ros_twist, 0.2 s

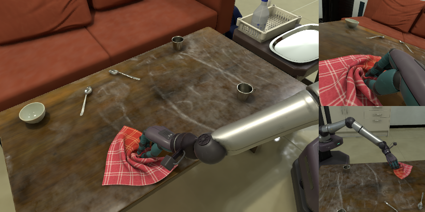R 852 176 20, 50 11 -86, 71 -62 33, 0, tips 17 36 125, 21 51 126, 5 49 126, -12 52 121, -27 49 109. Camera 690 526 639, 18 -65 -74, -98 -21 -5

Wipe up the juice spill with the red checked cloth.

twist: {linear: {x: -0.155, y: -0.042, z: 0.001}, angular: {x: -0.03, y: 0.05, z: -0.22}}
gripper: {position: 0.000}
thumb: {thumb_x: 0.000, thumb_y: 0.000, thumb_z: 0.000}
index: {index_x: 0.000, index_y: 0.000, index_z: 0.000}
middle: {middle_x: 0.000, middle_y: 0.000, middle_z: 0.000}
ring: {ring_x: 0.000, ring_y: 0.000, ring_z: 0.000}
little: {little_x: 0.000, little_y: 0.000, little_z: 0.000}
